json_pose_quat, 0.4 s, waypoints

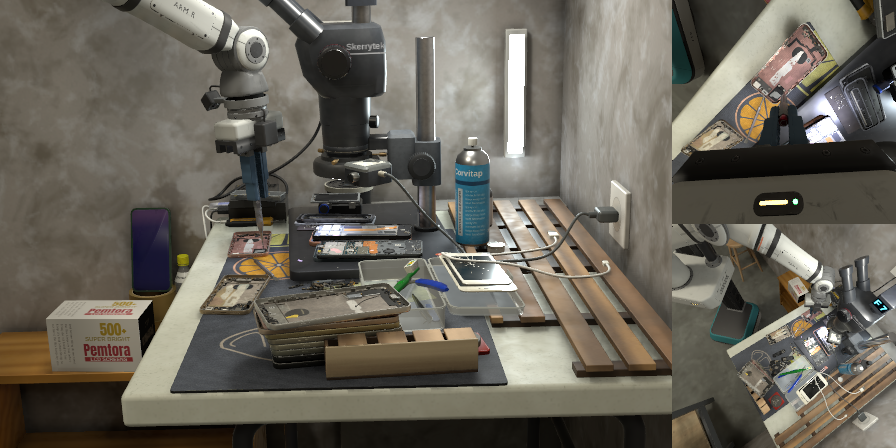R 68 727 100, 4 4 -100, -13 99 4, 10. Camera 1230 -196 450, -70 66 -27, 69 72 -4
{"arm": {"position": [0.068, 0.727, 0.100], "rotation": [0.021, -0.067, 0.997, 0.021], "gripper": 0.010}}

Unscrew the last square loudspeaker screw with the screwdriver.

{"arm": {"position": [0.068, 0.726, 0.107], "rotation": [0.015, 0.219, 0.975, 0.025], "gripper": 0.001}}
